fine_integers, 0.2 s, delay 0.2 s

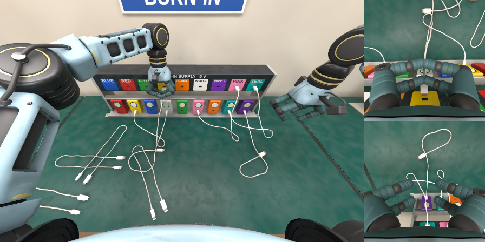R 403 -353 211, 0 0 -100, 0 100 0, 34, tips 19 -25 110, 19 25 110, -19 25 109, -19 -25 109. L 543 84 180, -18 0 -98, 4 100 -1, 0, tips 19 4 108, 19 -5 108, -19 -6 108, -19 5 109. Base. Head 0 50. Camera 131 -1 520, 64 0 -77, 0 -100 0
40311,-35291,21103,17,-31409,-26,3391,1857,-2509,10968,1857,2502,10954,-1857,2503,10926,-1857,-2492,10914,54302,8353,18025,-605,-29596,71,0,1857,354,10750,1857,-535,10823,-1857,-571,10832,-1857,489,10853,0,0,0,8,8741

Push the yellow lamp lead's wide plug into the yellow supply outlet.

40312,-35302,21099,15,-31412,-28,3392,1857,-2538,10985,1857,2530,10965,-1857,2520,10938,-1857,-2568,10898,55529,8551,17863,-606,-29598,70,0,1857,-1033,9373,1857,1563,8524,-1857,1428,8634,-1857,-1510,8553,26,0,-3,-5,8733
